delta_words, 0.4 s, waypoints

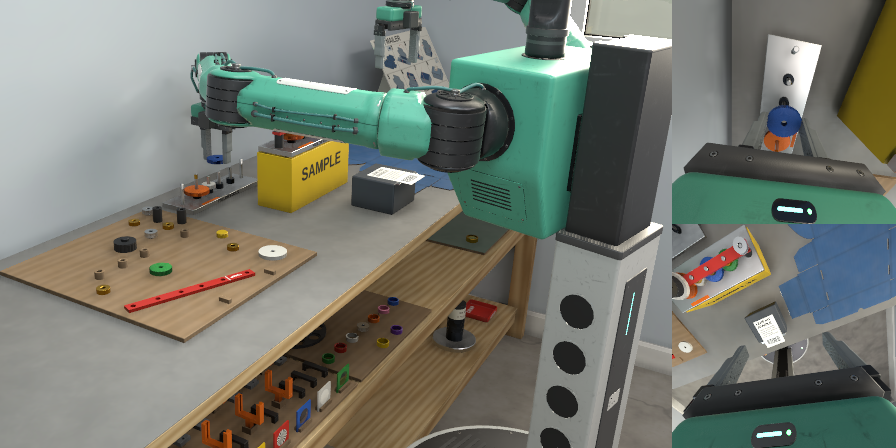R 149 311 1778, 0 100 0, 69 0 72, 110. L -266 541 1732, 0 100 0, 87 0 -49, 46. Base. Camera 1496, 1 38 93, 100 -3 0

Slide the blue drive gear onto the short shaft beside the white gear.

R near 1 tipaway 0 L right 2 down 18 away 6 tipaway 0 close 10 B500500500
